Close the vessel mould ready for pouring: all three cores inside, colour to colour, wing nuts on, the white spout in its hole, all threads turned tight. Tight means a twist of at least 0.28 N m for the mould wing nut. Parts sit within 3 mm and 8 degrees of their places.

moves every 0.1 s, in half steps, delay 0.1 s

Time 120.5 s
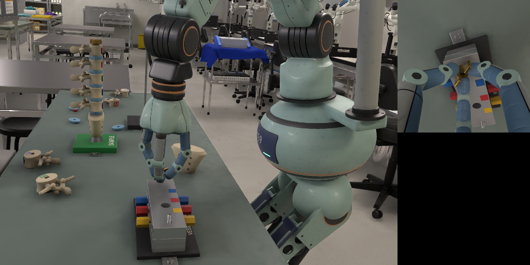C518 R490578420498600502580503441011t500484647i512506646m490506646e525455470

hold
R501500502
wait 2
R500500500498538497500i496495497m505494496
R500500500495578497500
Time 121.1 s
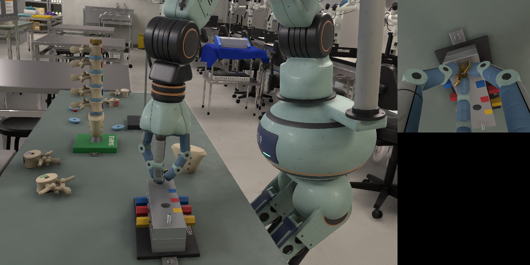C518 R489579420498600502580503441011t500484647i512506646m490505646e525456470

R501500502496596498500
R501500502499602498500
R503500500499594498500
R503500500500578500500
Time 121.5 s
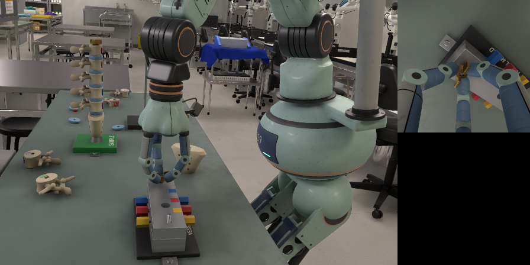C518 R489579419500600500517500401011t500484647i512505646m489505646e524456471

R504500502500544500500
hold
R503500500502502499500i498495498
hold
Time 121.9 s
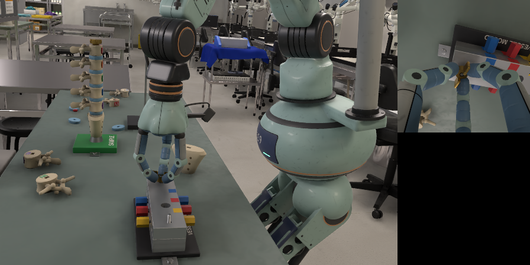C518 R489579420500600499489499401012t500484647i511506646m488506647e524455471

hold
R502498503t500506497i499496499m505495497
R502496503t500502499i500499499m502498499
R502494503t500499500i501500500m499500500
R504492499500500500500t500496500i503501500m497501500
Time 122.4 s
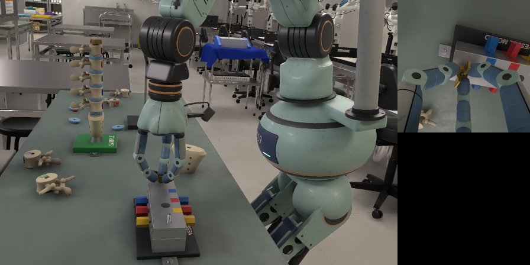C518 R489578420500600500489500401013t500484647i512507646m488507647e524456471

R520494487500504500500t500494500i504502500m496501499
R532496472500506500500t500487500i514507500m487507499
R517498454500508500500t500491500i511507500m486509499
R488500446500508500500m491507500
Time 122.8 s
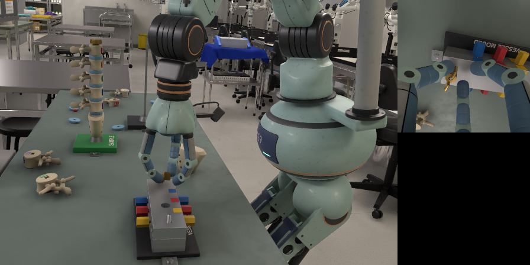C518 R494577416500600500485500401031t500474647i519511646m480510646e526455470

R462502459500508500500m497503500
R447502481499510498500m501500500
R452500513497510500500
R464500539498508501500t500502499
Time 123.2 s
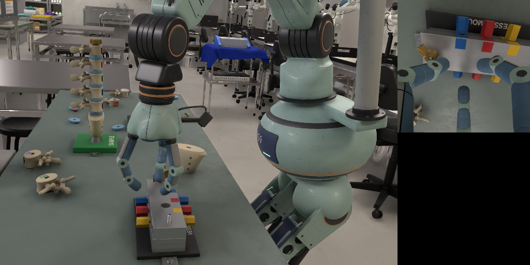C518 R484577410501600500477500403041t500472647i524514646m475515646e523462466

R494502551500508500500
R522500547500508500500
R543500525501510502500t500497501
R549500497501510502500
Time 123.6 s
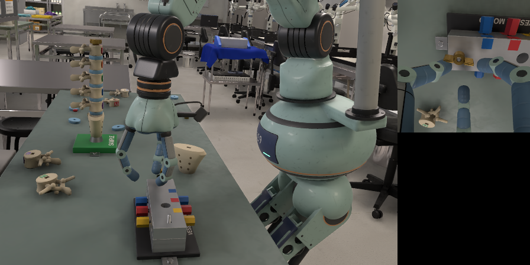C518 R486577418500600500471500404040t500474646i524514646m475515646e523458470

R538500470500508500500t500497501
R516500452500508500500t500498501
R486502453500510500500
R461502464499510498500
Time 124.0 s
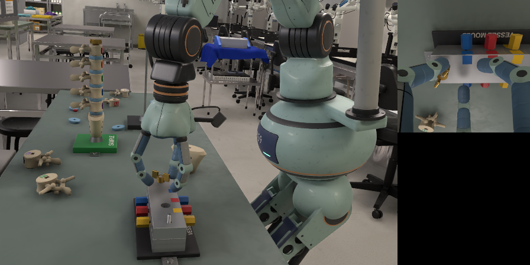C518 R491577410500600500464500407043t500469647i525514646m475515646e526459466

R448500493499510498500t500502499
R449500520500510500500t500503499
R469502542500508500500t500503499
R495502552500508500500
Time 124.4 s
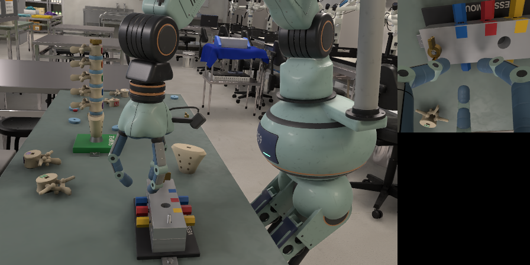C518 R482577411501600500458500409041t500472646i525514646m475515646e522462466

R525500544498508501500
R544500524500510500500
R547500496500510500500
R536500469500508500500t500498501
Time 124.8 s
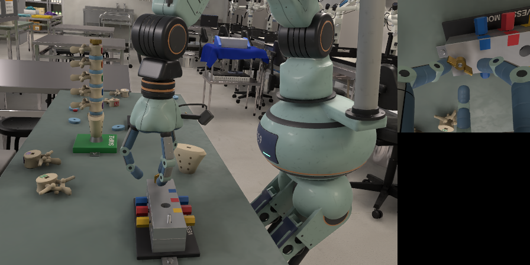C518 R487578419500600499451500413040t500473646i525514646m475515646e523457471

R511500453500508500500t500497501
R486502450500510500500
R461502470500510500500
R448500495500510500500t500502499
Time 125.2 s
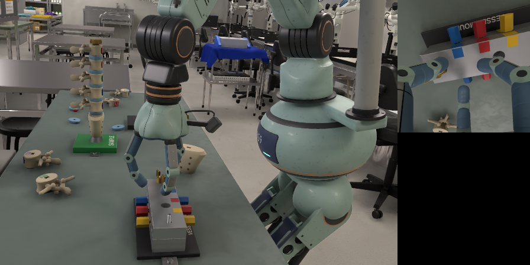C518 R488578410500600500445500416043t500468647i525514646m475515646e525460466

R452500523500510500500t500503499
R469502545500508500500t500504499
R500500551500508500500
R528500544500508500500
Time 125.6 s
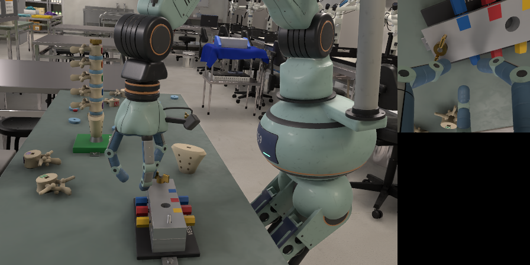C518 R480578417501600500439500421040t500474646i525514646m475515646e521460470

R546500520500510500500
R549500492500510500500t500497501
R532502467500508500500
R510500451500508500500t500497501
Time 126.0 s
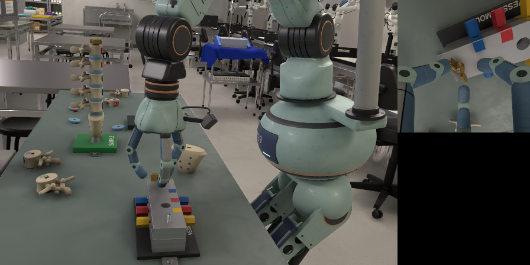C518 R489578418500600500434500425041t500472646i525514646m475515646e524456471

R481500456500510500500
R458502469500510500500
R449502500500510500500t500501499
R454500526500510500500t500503499
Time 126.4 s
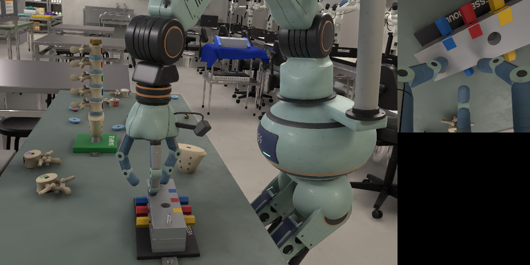C518 R482578411501600500428500431044t500468648i525514646m475515646e522463466

R476500544500508500500
R501500553500508500500t500502499
R527502537500508500500
R541500513500508500500
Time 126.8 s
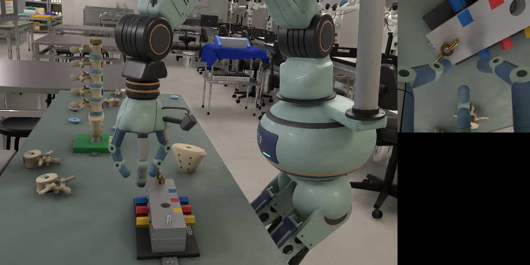C518 R480578419501600500424500435040t500473646i525514646m475515646e520460470

R531500501
R512500498500502500500t500497501
hold
Rt500496502
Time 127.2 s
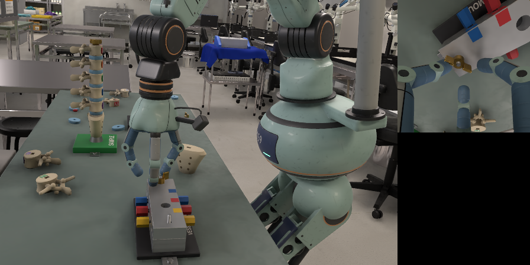C518 R485578420500600500422500437040t500474645i525514646m475515646e523457471

R503502500t500501502i497498501m503498501
R508502504500502500500t500502501
R512504508500506500500t500504500i496498500m504498500
R511504507500518500500i496497500m505497500
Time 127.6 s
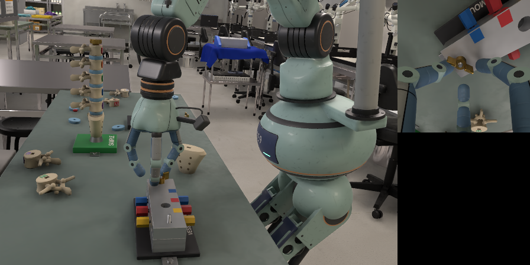C518 R486578421501600500421500438034t500478646i522513647m477513647e523456472

R505504503500532500500t500505499i490494496m510494496
R505504503500552500500t500512495i480488490m520488490
R507502505500572500500t500513494i480489488m519489489
R505502503501582502500t500510496i483490491m510494494
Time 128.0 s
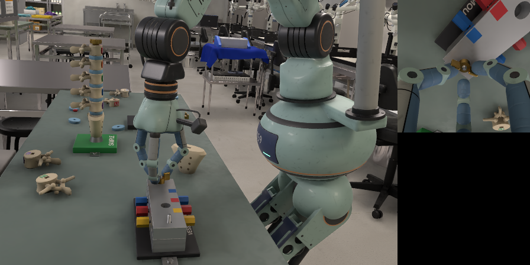C518 R487579422501600500406500465014t500485644i517510646m491505641e523456472

R507502505500588500500t500503500i489493495m499501502
R507500505500586500500t500499502i495495498m493504505
R508500504500586500500t500497502i496496498m492504505
R508502501500578500500t500496502i495498498m492504504
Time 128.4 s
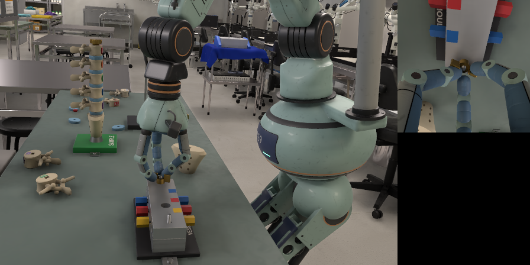C518 R489579423500600500407500537012t500489643i518509646m492505642e524455473

R508502501500574500500t500495502i495499498m494503503
R509502498500568500500t500494503i495500499m495503503
R508502497502562499500i495500499
R505502496502556499500t500494503i494501499m497502501
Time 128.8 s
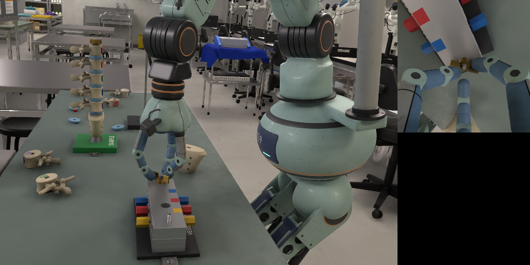C518 R490579423500600500437500578020t500488643i523508647m485508646e525454473

R503504495500552500500
R502504493500544500500t500493503
R502504493500538500500i492503499
R501504494500530500500
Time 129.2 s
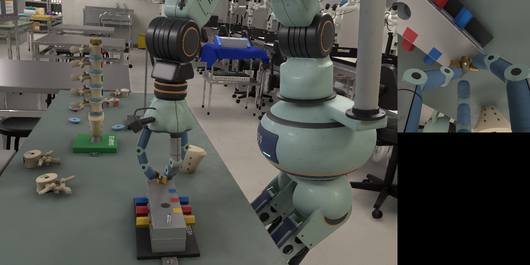C518 R491579423500600500463500593022t500488643i526506647m484509646e525454472

R498504494500522500500m499501500
R498502494500514500500
R496502495
hold
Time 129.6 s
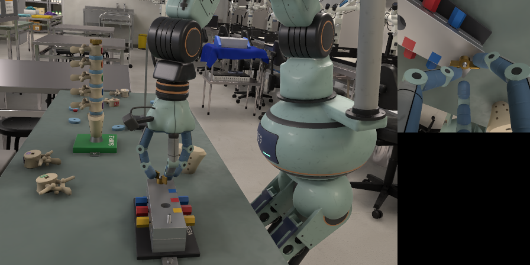C518 R492579423500600500476500597024t500489643i527506647m483510646e525454472

hold
R496504495499514498500
R498504494499528498500
R497502492500534500500
R497502492500534500500
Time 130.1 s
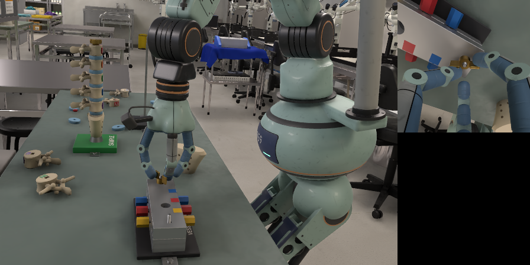C518 R492579422500600500485500599024t500489643i528505647m483510646e525454472

R495502494499534498500
R495502494499536498500t500490503
R495502494500536500500
R493502495500532500500
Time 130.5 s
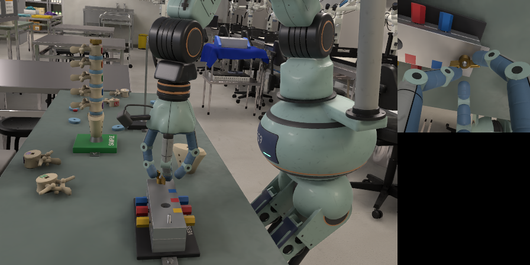C518 R493579422500600500510500599025t500489643i530504647m483510646e526454472

R493502495499520498500
R492502496499510498500
hold
hold
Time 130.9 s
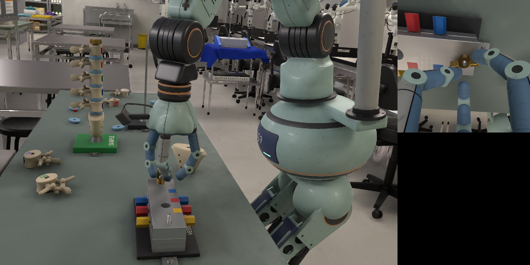C518 R493579421500600500524500597026t500489642i531502647m483510646e526454471

R490502500500474500500i488505499
R488500502499444498500i488506499
R490494503499436498500t500489504i491505499m498501501
R493486501498444501500t500489504i494504499m497501501
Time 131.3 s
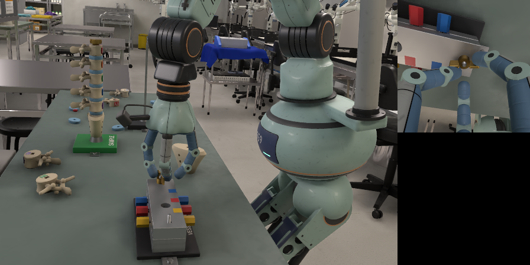C518 R492579422500600500504500600024t500488643i527505647m483510646e525454472

R496476501498466501500t500490503i495505499
R497470505t500491502
R499468534i497503500
R504468566500496500500t500499500i499501500
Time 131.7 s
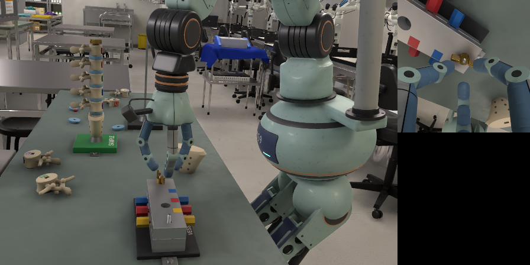C518 R491573423500600500477500597031t500475647i521511646m480511647e527449476

R505478590500490500500t500502500
R504490599502484499500
R505496603502476499500
R505498603502468499500
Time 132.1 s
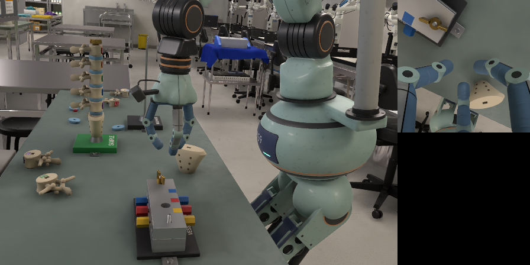C518 R492569441500600499471500596031t500476647i520512647m480511647e529443485

R505500603502466499500
R505500606500466500500
R505500603500466500500
R505500603503466500500
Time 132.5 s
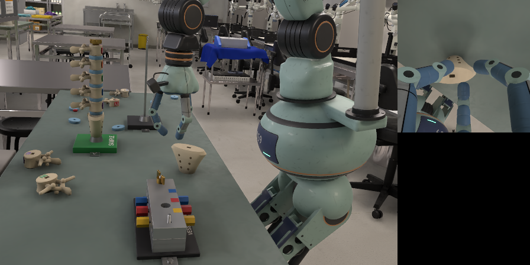C518 R493569467500600499445501584030t500477647i520512647m480511647e532435500

R504500602503466500500
R505500603502466499500
R506500605502466499500
R506500605501466502500
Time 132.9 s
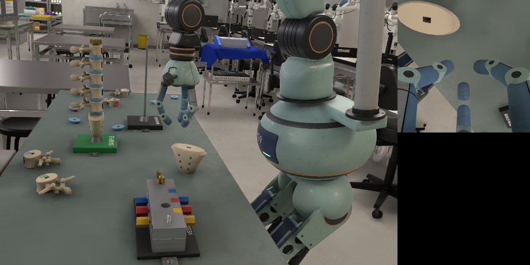C518 R494569486500600499428501569030t500477647i520512647m480511647e533433507

R505500603501466502500
R505500603502464499500
R505500603502464499500
R504500604503466500500
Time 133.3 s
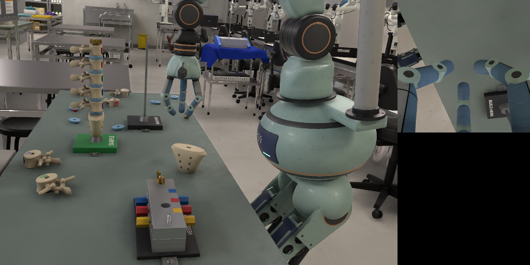C518 R495569510500600499412501548030t500477647i520512647m480511647e535431516

R505500606503466500500
R505500603503466500500
R504502604502464499500
R504502604502464499500
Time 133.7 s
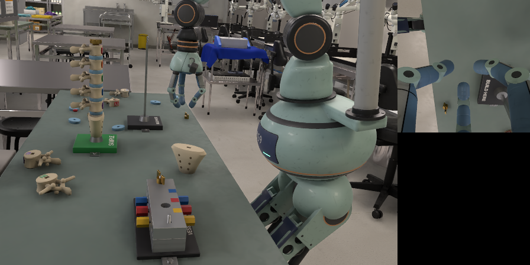C518 R496569533500600499403500524030t500477647i520512646m480511647e535430523

R504500604503466500500
R505500603503466500500
R504502604502466499500
R504508604502466499500
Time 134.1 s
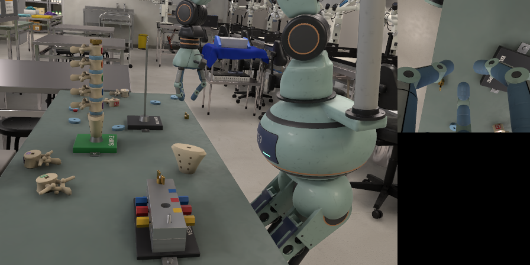C518 R496569555500600499400500498030t500477647i520512646m480511647e533432532

R504526599502468499500
R504542586503472500500
R502554554503480500500
R500556526500486500500
